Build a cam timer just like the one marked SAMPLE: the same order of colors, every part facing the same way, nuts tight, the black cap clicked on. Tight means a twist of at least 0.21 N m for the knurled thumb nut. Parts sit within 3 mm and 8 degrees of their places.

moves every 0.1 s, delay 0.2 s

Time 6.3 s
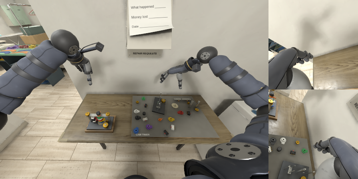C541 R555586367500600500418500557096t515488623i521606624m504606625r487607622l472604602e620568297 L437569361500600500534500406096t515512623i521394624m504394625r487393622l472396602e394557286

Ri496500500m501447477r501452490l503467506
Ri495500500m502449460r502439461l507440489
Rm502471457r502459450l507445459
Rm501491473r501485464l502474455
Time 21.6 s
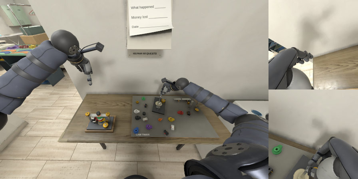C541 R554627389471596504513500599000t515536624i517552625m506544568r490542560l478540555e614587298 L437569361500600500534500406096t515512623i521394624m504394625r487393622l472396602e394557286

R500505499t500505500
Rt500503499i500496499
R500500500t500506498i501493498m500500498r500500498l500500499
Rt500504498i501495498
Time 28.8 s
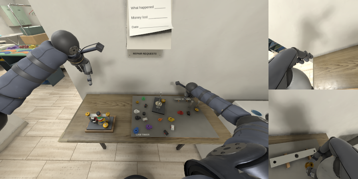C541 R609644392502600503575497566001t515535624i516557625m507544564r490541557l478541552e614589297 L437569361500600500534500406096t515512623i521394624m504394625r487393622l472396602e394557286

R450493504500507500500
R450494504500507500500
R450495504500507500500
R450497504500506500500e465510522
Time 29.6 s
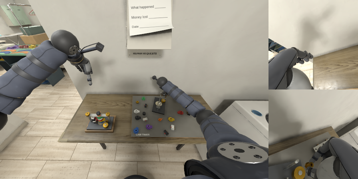C541 R565639396502600502588497548001t515535624i516557625m507545562r490542556l478542551e586602316 L437569361500600500534500406096t515512623i521394624m504394625r487393622l472396602e394557286

R497516500
R500505500
hold
hold
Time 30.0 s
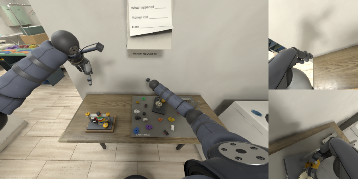C541 R557647397503600502590497544001t515535624i516557625m507545562r490542556l478542551e578606318 L437570361500600500534500406096t515512623i521394624m504394625r487393622l472396602e394557286

hold
hold
R501501500499500500500
R501502499498500499500
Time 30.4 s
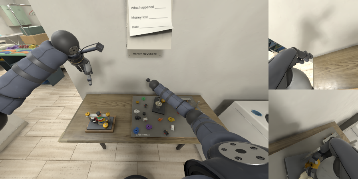C541 R557647397503600502589497545001t515535624i516557625m507545562r490542556l478542551e578606318 L437570361500600500534500406096t515512623i521394624m504394625r487393622l472396602e394557286

R500504499
R500505500
R500506500
R500507500
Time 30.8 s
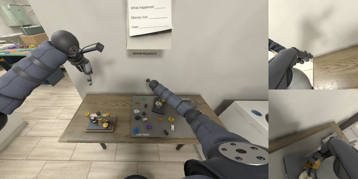C541 R557648397503600500589497545001t515535624i516557625m507545562r490542556l478542551e577606318 L437569361500600500534500406096t515512623i521394624m504394625r487393622l472396602e394557286

R500507500
R500506500
R500504500
hold
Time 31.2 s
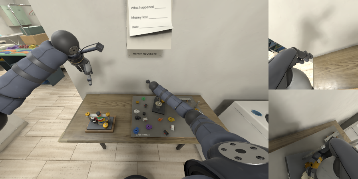C541 R557651397503600500589497545001t515535624i516557625m507545562r490542556l478542551e577607318 L437569361500600500534500406096t515512623i521394624m504394625r487393622l472396602e394557286

hold
hold
Rt502505498i501495498
Rt499500500i500499500
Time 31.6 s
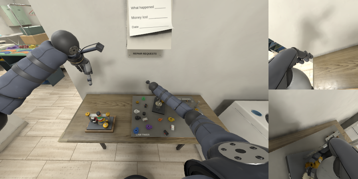C541 R557652397503600500589497545001t515535624i516557625m507545562r490542556l478542551e576607317 L437569361500600500534500406096t515512623i521394624m504394625r487393622l472396602e394557286

Rt500498500i500501500
Rt500497500i500502500
hold
Rt500499500
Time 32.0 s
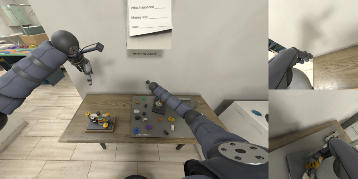C541 R557652397503600500589497545003t515533624i516559626m507545562r490542556l478542551e576607317 L437569361500600500534500406096t515512623i521394624m504394625r487393622l472396602e394557286

R500496499i499502500m500499503r500499502l500499501
R500490499m500499504r500499504l500499503
R500481500m500499508l501497504
R500471500m499500505r500499506l501499505
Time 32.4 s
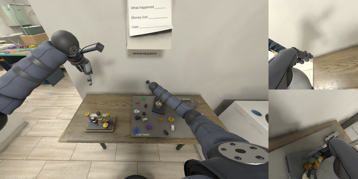C541 R557651397503600500589497545006t515532624i516560625m507545563r490542557l478541551e577607317 L437569361500600500534500406096t515512623i521394624m504394625r487393622l472396602e394557286

R500466500m499500504
R500464500m500500502r500500504l500500503
R500466500m500500502r500500502
R500469500m500500502r500500502l500500502e503487508
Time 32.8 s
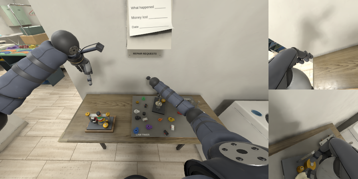C541 R557640397503600501589497545006t515531624i515562626m506544570r490540563l479539557e578604319 L437569361500600500534500406096t515512623i521394624m504394625r487393622l472396602e394557286

R500478500m500500502
R500491500m500500502
hold
hold
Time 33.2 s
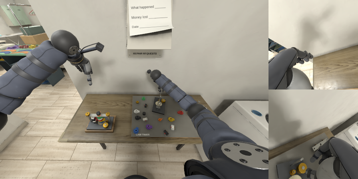C541 R557627397503600500589497545006t515532624i515562626m506544573r490540566l478539559e579599322 L437569361500600500534500406096t515512623i521394624m504394625r487393622l472396602e394557286

Rt500499500i500502500m500500501
Rt500490502i500513502m499500511r500499505l501499501
Rt500475503i500527502m498509532r499501524l502497513
Rt500465500i504534500m497538546r497526549l499509538
Rt501468497i503528497m498559536r498554547l493541546
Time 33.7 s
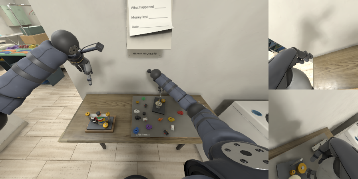C541 R557626397503600500589497545011t515529625i515566626m506543578r490540568l479539560e579599322 L437569361500600500534500406096t515512623i521394624m504394625r487393622l472396602e394557286

Ri505516497m500550516r498562526l492564526
Ri503507498m501525502r500534506l493551503
Rt500497499m501508499r500515498l500521495
Rm500503499r500507498l501508496
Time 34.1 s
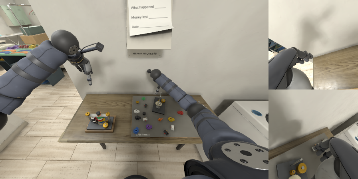C541 R557626397503600500589497545095t515491624i519603625m503598626r487589623l473578610e579599322 L437569361500600500534500406096t515512623i521394624m504394625r487393622l472396602e394557286

R501499499t500507501i500497501m500498499r500500499l501501500
R506493496499499500500t500516501i500489501m500488500r500489500l500493503
R514489492499496500500t500515501i500489501m500488500r500488500l500491504
R526499485498492499500t499512500i500489500m500488500r500488500l500489504
